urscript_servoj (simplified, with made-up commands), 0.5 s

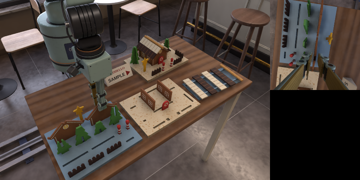R joints 10 38 107 0 36 -101, 759 -133 121, -1 0 -100, -100 -2 1, 22. Torso joints 152. Base. Camera 1289 -323 723, -59 40 -70, 57 82 -1
servoj([0.1778, 0.6602, 1.8624, -0.0086, 0.6254, -1.7581])
rq_move(223)
set_torso([0.152])
set_base([0.000, 0.000, 0.0000])

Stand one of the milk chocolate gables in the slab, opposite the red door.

servoj([0.1777, 0.6824, 1.8734, -0.0091, 0.5881, -1.7576])
set_base([0.000, 0.000, 0.0001])
